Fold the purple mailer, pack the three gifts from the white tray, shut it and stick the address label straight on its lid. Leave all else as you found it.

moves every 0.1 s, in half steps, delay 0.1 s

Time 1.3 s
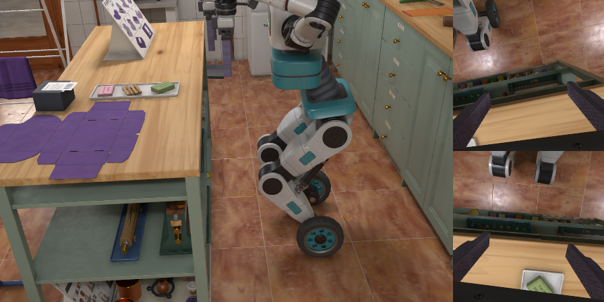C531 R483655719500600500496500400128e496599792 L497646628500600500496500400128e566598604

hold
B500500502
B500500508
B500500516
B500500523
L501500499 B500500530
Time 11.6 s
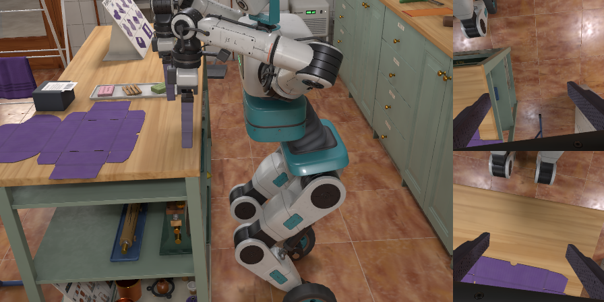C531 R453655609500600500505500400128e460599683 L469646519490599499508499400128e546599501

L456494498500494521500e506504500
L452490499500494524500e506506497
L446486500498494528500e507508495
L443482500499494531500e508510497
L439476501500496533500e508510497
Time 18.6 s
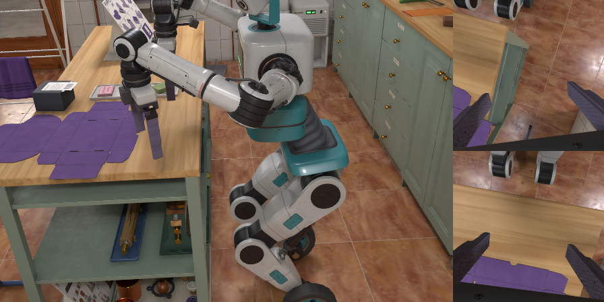C531 R453655609500600500505500400128e460599683 L444656527501600509542507409128e509619497

L493490480489500503500
L497492486492500503500
L498494490
L500498494497500500500
hold
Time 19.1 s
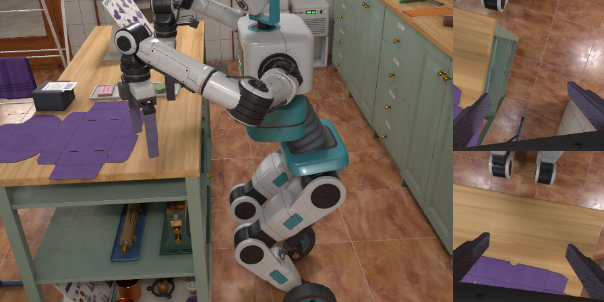C531 R453655609500600500505500400128e460599683 L443654522499600501541502409128e508617497

hold
hold
R464508510490500505460 L486510542501486501460
R429518522482500508460 L473518586501470501460
R415522528479498508460 L465520603500464500460e453478528
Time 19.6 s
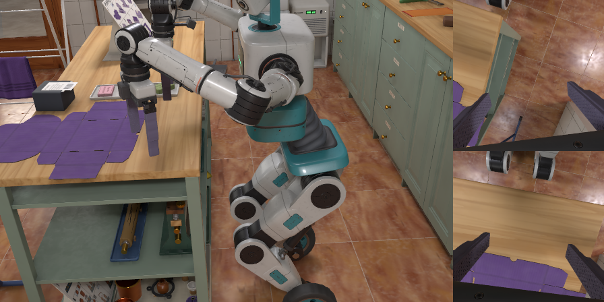C531 R447656610497600495505495400126e459600685 L441655528498600501548502412128e507617498

R416520526478498509460 L468522601501464501460e452476532
R418518525479500511460 L470522598504464501470e449480535
R418518525479500511460 L469522599504464501500e447482541
R418518525479500511460 L466520599503464503500
R416516526479500511460 L466520599501464501500
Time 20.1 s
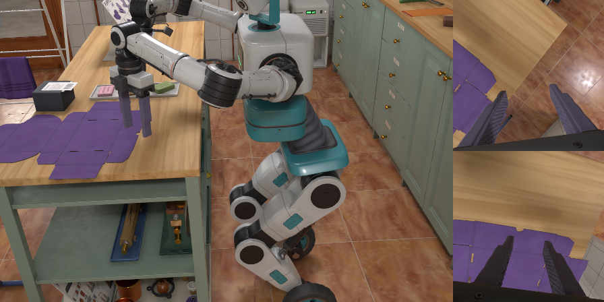C531 R424662617489596475507475403039e456609702 L432661556497600501575503434071e492611508

R416516526479500511469 L469520599501464501500
R418518525479498511500 L469522599503464503500
R418516525479498511500 L467522598503466503500e450488566
R418516525478500509500 L467520598503466503500e454488571
R416516526478500509500 L467520598503464503500e455492576
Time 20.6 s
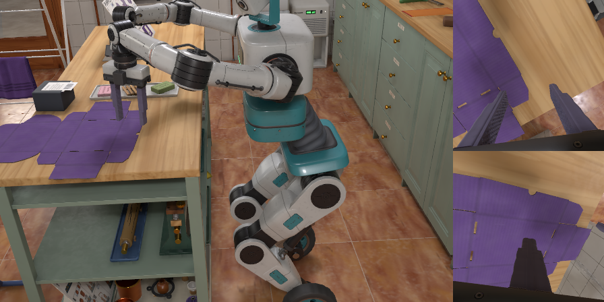C531 R400666624481588456512457410000e456621713 L423667584496600500593504464071e476607525

R419516526479500511500 L467522598503464503500
R419516526478500512500 L467522598503464503500
R423516525479500511500 L470518592501468501500
R451508515 L481512556501480501500
R486502503497502503500 L495504517
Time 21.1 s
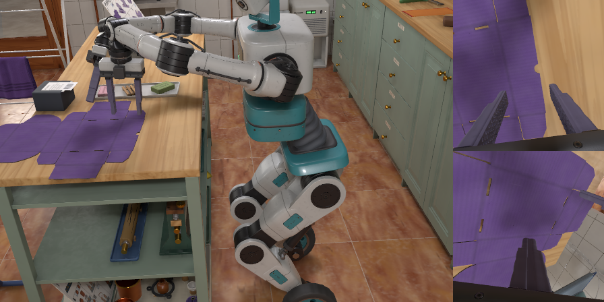C531 R379671631475575439516442421000e455632716 L414673610495600500600505495071e464607549

hold
hold
R501534501500500500500 L499522518
R501566501 L501544534
R502578504 L502552537
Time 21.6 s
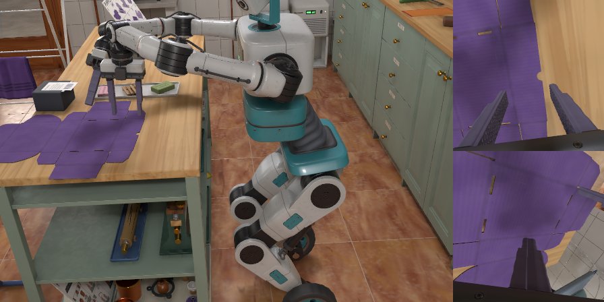C531 R378676631474575439516442421000e455635717 L414676613495600501600505497071e463608552

R502570504 L501548531
R500552503 L501544525
R499536501 L501538520
R500530500 L500530511
R501526499 L500524503
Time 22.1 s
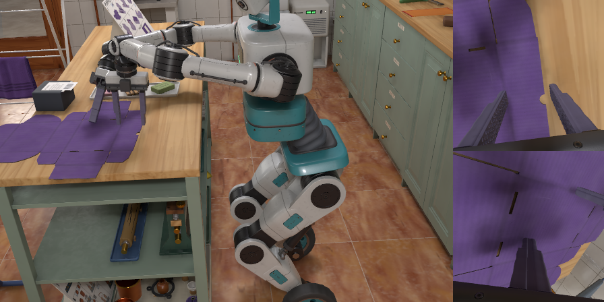C531 R378691632474575439516441421000e456643718 L414689621495600500600505497071e460614558

R501520501 L500514500
hold
hold
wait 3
L496502499
hold
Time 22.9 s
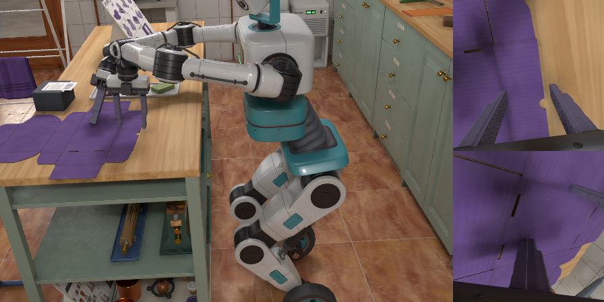C531 R378692632473574438517441421000e456644718 L415691621494600501600506497071e459616558

hold
hold
R500526500 L497512500
R497534500 L493522502
R497538500 L490518502
R499540501 L489508500
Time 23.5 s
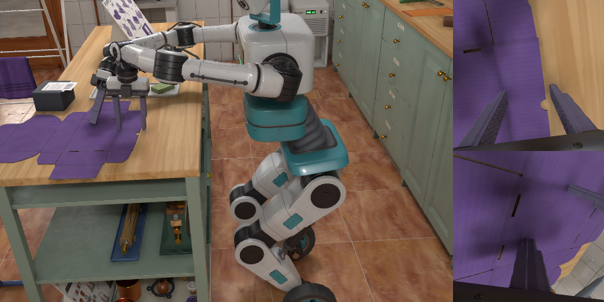C531 R378692632473574438517440422000e457645718 L414693621494600500600506497071e459617558

R499542501 L484504499
L483502501
L486500501
L486494501
L486488501
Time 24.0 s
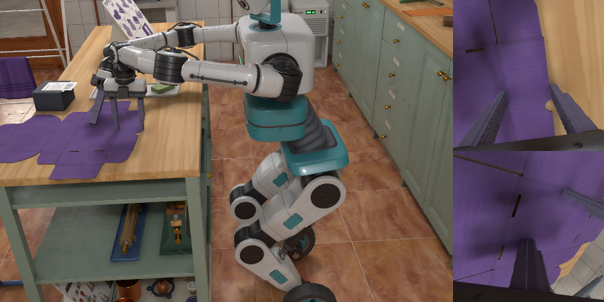C531 R378692632473573438517440422000e457645718 L412694621495600500600505497072e458618560

L483486501
L483482501
L480478501
L477474501
L475472501
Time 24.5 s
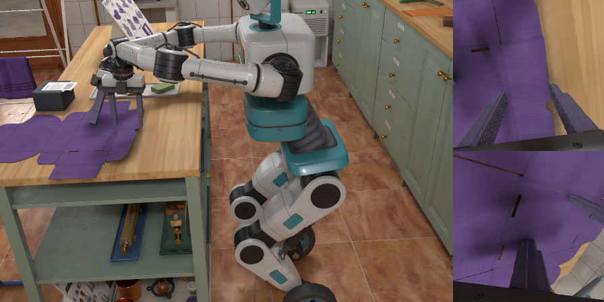C531 R378692632473573437517440422000e457645718 L411689621496600500600504496072e459617561

L472474501
L470476503
L469478501
L476486500
L486492501
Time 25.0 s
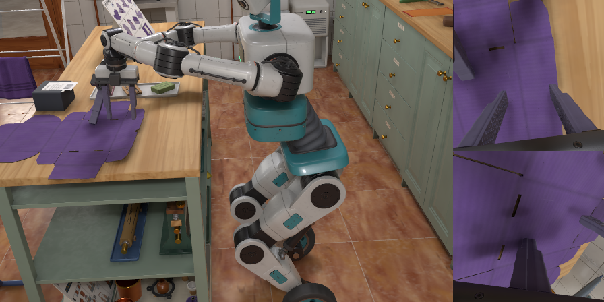C531 R378692632473573437517440422000e457645718 L406682621495600500600505497071e459615564

hold
hold
hold
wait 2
L494506500
L493508499
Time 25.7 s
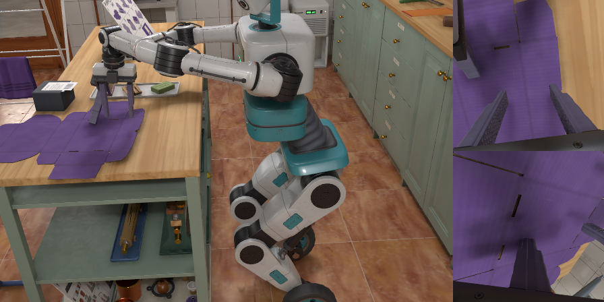C531 R378692632473573437517440422000e457645718 L405681621494600501600506497071e459614565

hold
hold
hold
L523518499500500500500e503490481
L545534498501500501500
L542540498501500501500
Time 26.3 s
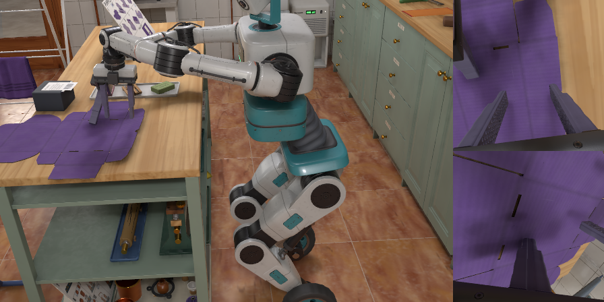C531 R378692632473573437517440422000e457645718 L407682621494600500600506497071e459614564

L525540499500500500500
L511540500
L500534500
L496528502
L494520500
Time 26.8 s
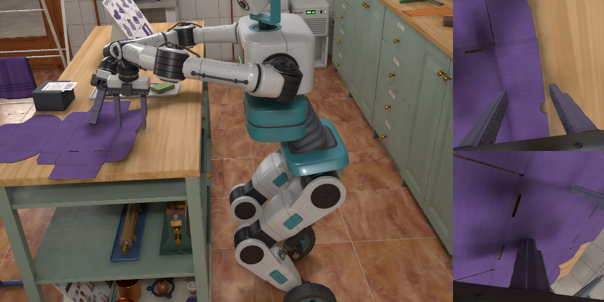C531 R378692632473573437517440422000e457645718 L414692621492600501600508497071e459616558

L493512499
L487510499
L484510499
L482510499
L479510500
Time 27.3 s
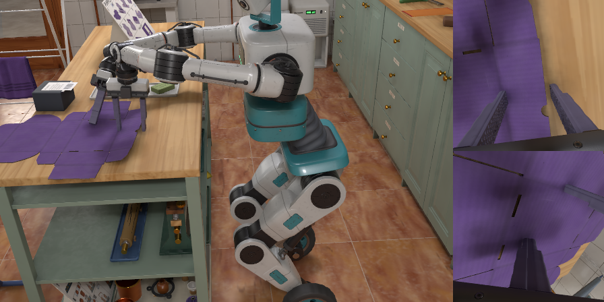C531 R378692632473573437517440422000e457645718 L414694621494600501600506497071e459617559

L479508500
hold
hold
hold
L484508499
L482508499
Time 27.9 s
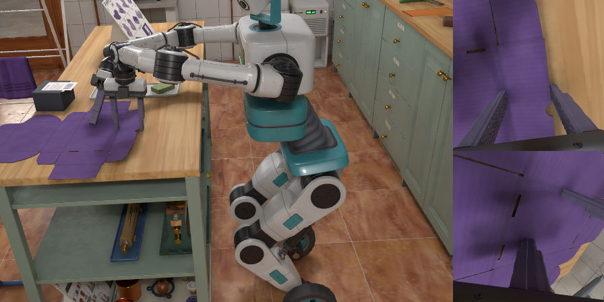C531 R378692632473573437517440422000e457645718 L412694621494600500600506497071e459618560

L482506499
L479506500
L479502500
L479498500
R500542500 L482494499
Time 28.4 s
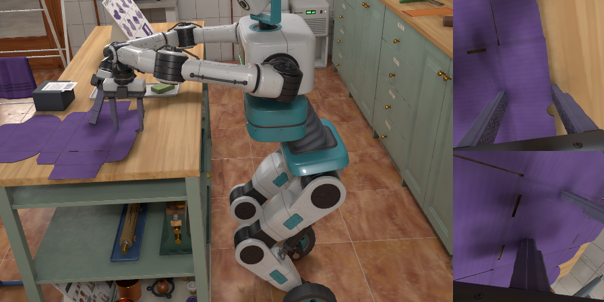C531 R378692632473573437517440422000e457645718 L411694621495600500600505496072e458618561

L483492501
L483492501
L484490499
L484486499
L484482499
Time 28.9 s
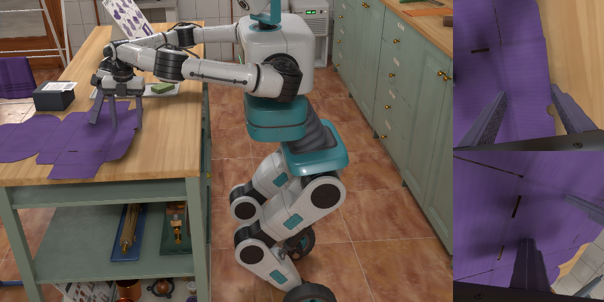C531 R378692632472573438517440422000e457645718 L410691621494600500600506496072e459617561

L483480501
L483478501
L482476499
L480474501
L477476501
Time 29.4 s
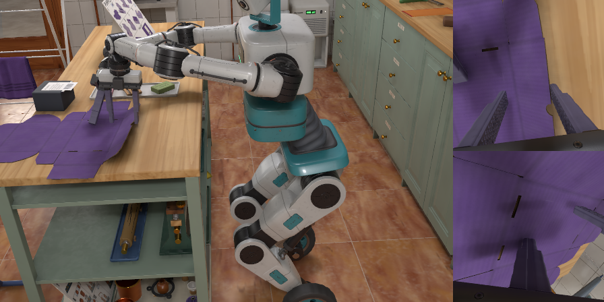C531 R378692632473573438517440422000e457645718 L408686621493600500600507496071e459615562

L477480501
L483488501
hold
hold
L483498501513502507500
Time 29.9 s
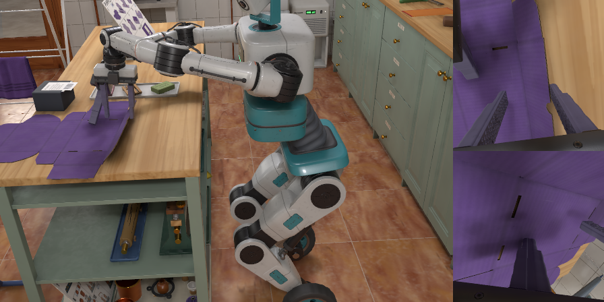C531 R378692632473573438517440422000e457645718 L405681621493600500600507496071e459614565

R500542503506502497500 L473494500526504513500
L467496497530504517500
L463500499530504517500
L459502500532506516500
L453500501530506514500
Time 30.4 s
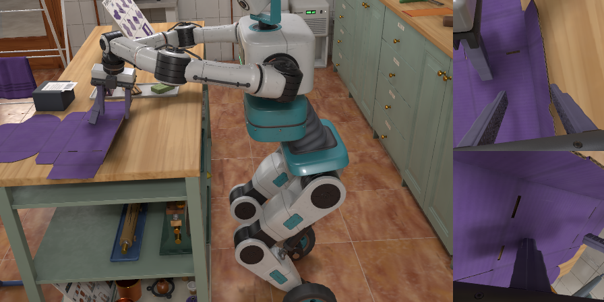C531 R378692632472573438517440422000e457645718 L401680621483596521598518496071e461616550

L443500500517504511500
L434500501506502505500
L431510502
L436518501
L445534501
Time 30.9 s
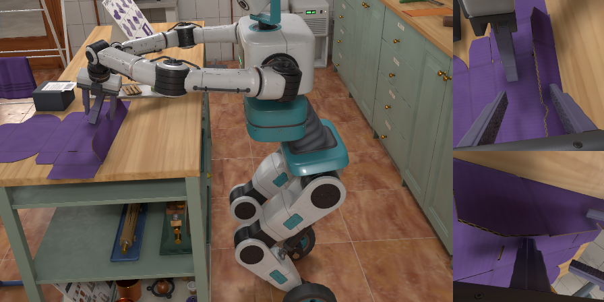C531 R378692632472573438517440422000e457645719 L387680622478591535597525495071e459622550

L456544500
L465538500
R496506499500500497510 L503504500499500499500
R496506499500500497505
hold
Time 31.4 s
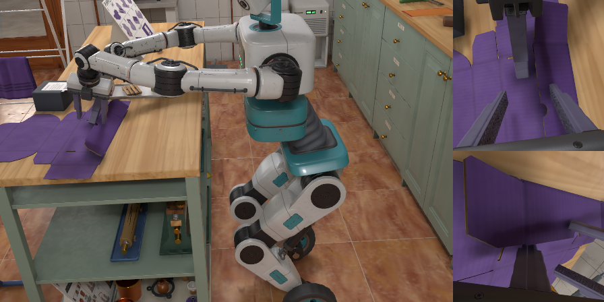C531 R378692632472573437516439422000e457645719 L382682622481592535597522495070e458625557

hold
R499516504503500500500
hold
L497506500
R500512500 L493508499500500503500
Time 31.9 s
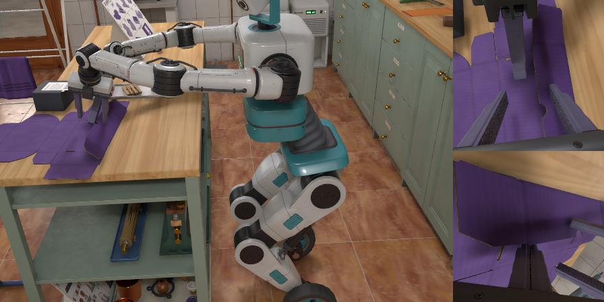C531 R377691632471572437517439422000e457645719 L382682622480591535597523495071e458625556

R500516500 L487512496500500506500
R500520500 L484516496502500507500
R501522499 L483520495
R501522499 L481526497
R501524499 L483530498
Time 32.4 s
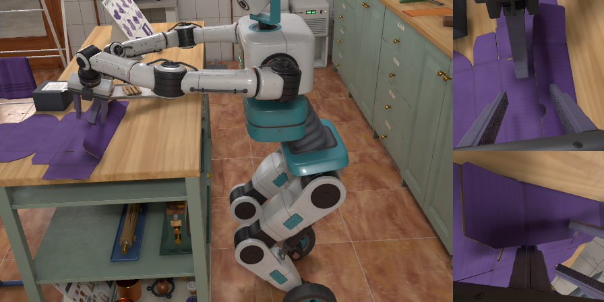C531 R377691632471572437517439422000e457645719 L381683622478590536597526495071e458626556

L483532498
L484530496
hold
L486528498497500506500
hold
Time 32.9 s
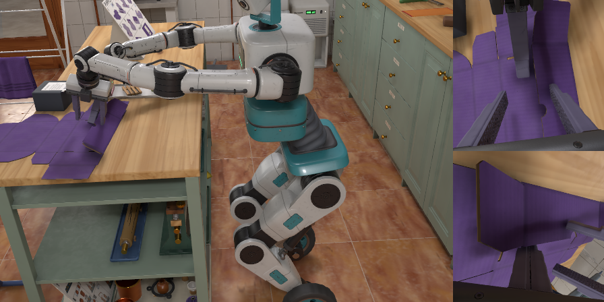C531 R377692632470572437517439423000e457646719 L380684622479591537597525495071e457627557

L487526496
hold
L487524496
hold
hold
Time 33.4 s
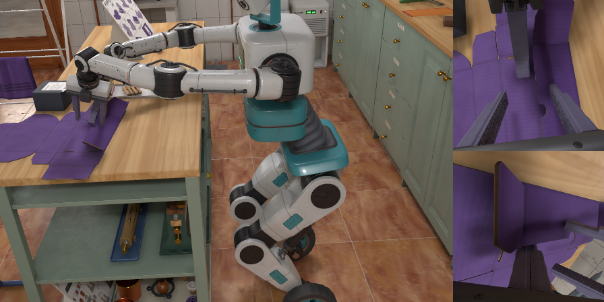C531 R377692632470572437517439423000e457646719 L380684622478591536597525495071e457627557

hold
hold
hold
hold
hold
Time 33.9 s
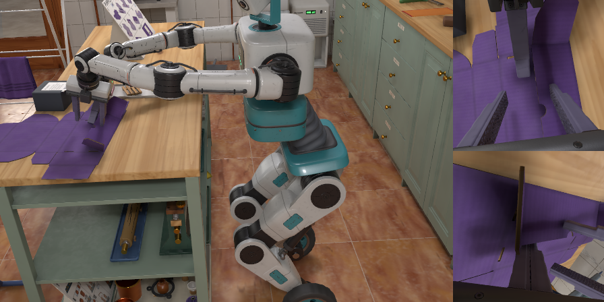C531 R377692632471572437517439423000e457646719 L380685622478591536597526495071e457627557

hold
hold
hold
hold
hold
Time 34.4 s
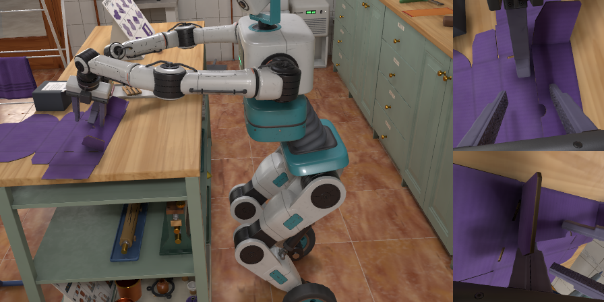C531 R377692632471572437517439423000e457646719 L380685622478590536596526495071e457627557

hold
hold
hold
hold
hold
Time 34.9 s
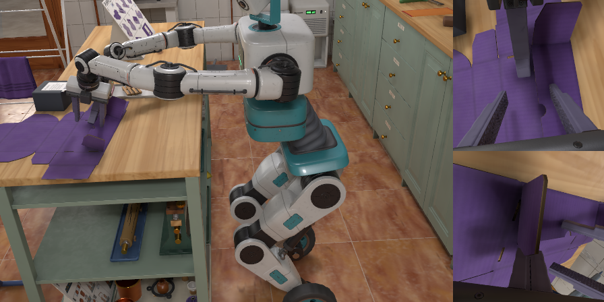C531 R377692632471572437517439423000e457646719 L379685622477590536596526495071e457627557

hold
L505498494498500490500
L520484493496502480500
L538486494498502476500
L554494495498500476500
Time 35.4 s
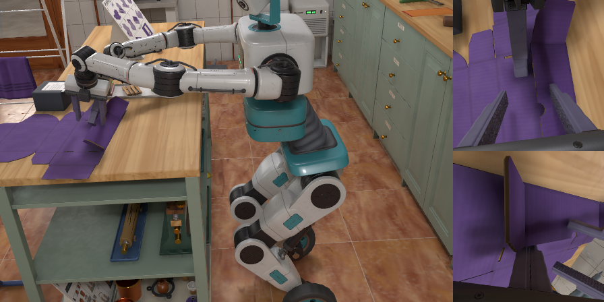C531 R377692632471572437517439423000e457646719 L382683621485592535598518494071e457626561

L565508497498500479500
L568516500499500483500
L544512500500500489500
hold
hold
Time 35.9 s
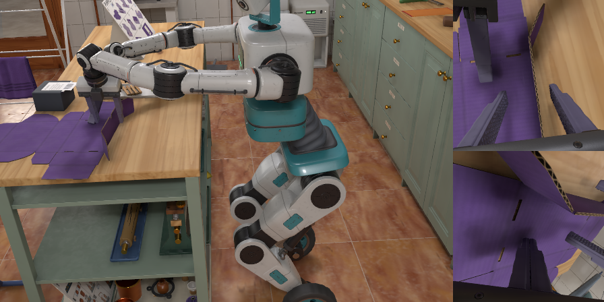C531 R377692632471572437517439423000e457646719 L397684621500594534600502495071e458626554

hold
hold
hold
L500502500
L501502501
hold
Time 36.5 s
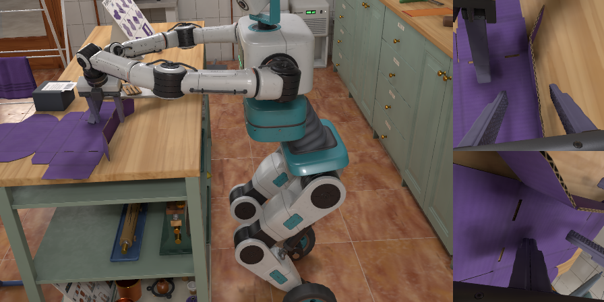C531 R377692632471572437517439423000e457646719 L398684621501594534600501494071e458626555

hold
hold
L501506499500500500460
L504510498500500500460
L506512500500500500460
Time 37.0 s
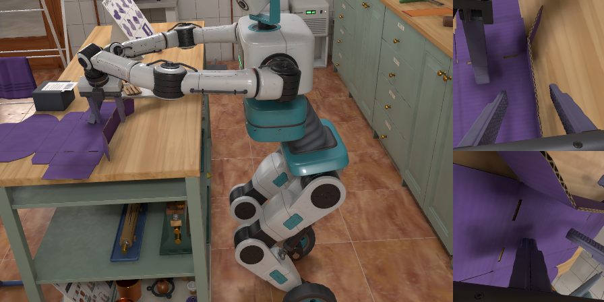C531 R377692632471572437517439423000e457646719 L398685621501594534600501494071e458626554

L504512501500500500460
L501508499500500500460
L500504500501500499470
hold
hold
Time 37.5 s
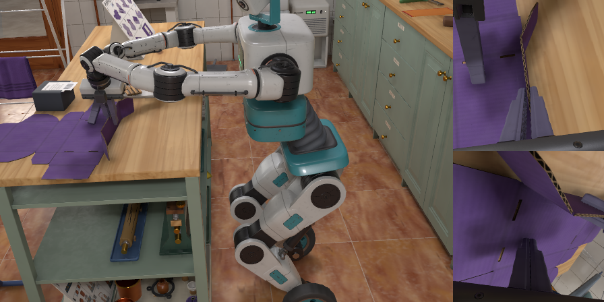C531 R377692632471572437517439423000e457646719 L400686621501594535600501494003e458626552

hold
hold
R511474518503500497540
R520428537503502494540
R526400546499514486540
R533406544499526475540 L501494499
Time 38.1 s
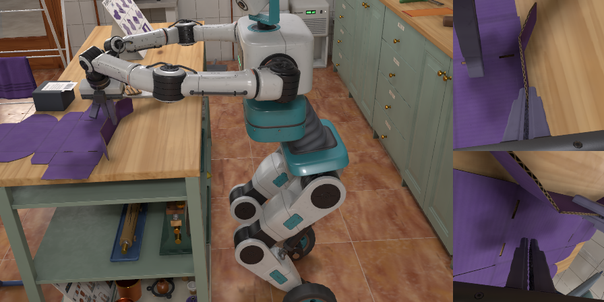C531 R379685636472573438515440422015e458642723 L399686621501594535600501494003e458626553

R534428540500538462520 L504460498
R536446535498546455500 L506422500
R538452532498548452500 L508408500
R538456532498548449500 L514408499499500499500
R537456531496548451500 L528414496497498497500
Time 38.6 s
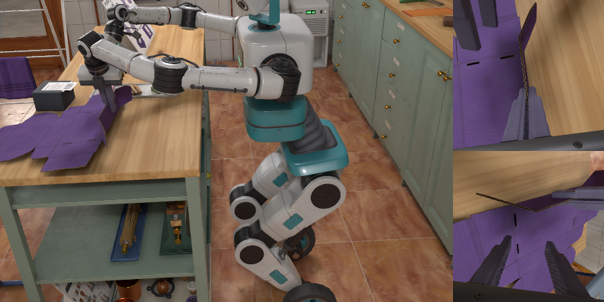C531 R389665647478581446465442427056e461628728 L400672621501594535600501494003e459620553

R537454531498548452500e507458498 L545426492498496496500
R537454531498548452500 L566450487500494492500e522466455
R537456528498548452500 L584472482501492490500
R531464526498548452500 L593486482500492489500
R525472520495548452500 L590492482501492484500
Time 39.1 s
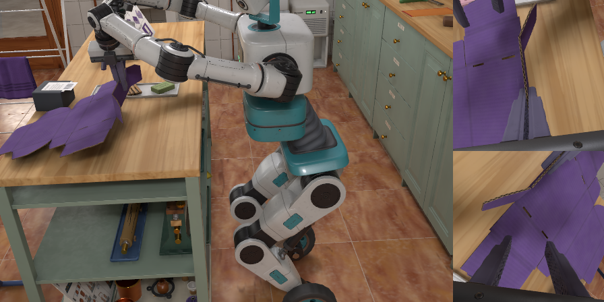C531 R399652656494587451415470458056e463618728 L415655618503594534600496500003e465610544

R513486515492548452500 L567496486500494476500
R500500511491546451500 L541498491500496467500
R490514505488546451500 L514504497501498460500
R482524499485546454500 L496504499501498463500
R476528497485548454500 L494502500500500479500
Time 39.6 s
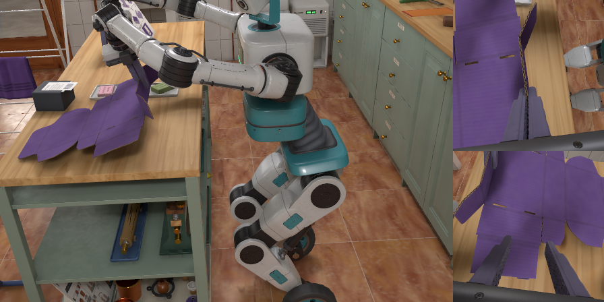C531 R401650660510582443401514502056e461618724 L430654615524590536596472505003e466611540

R474526495484548453500 L499502501500500494500
R474526495484546455500
R473528497484546455500
R470528497484548455500
R470528497485548454500
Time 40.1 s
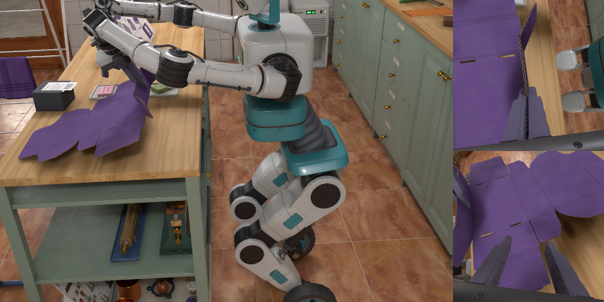C531 R394657659515566426427558537056e457626720 L430654615533587536593463505003e463613544

R469540496485546454500
R467556494484544458500
R471582493489528474500
R480598490497512489500
R488566489
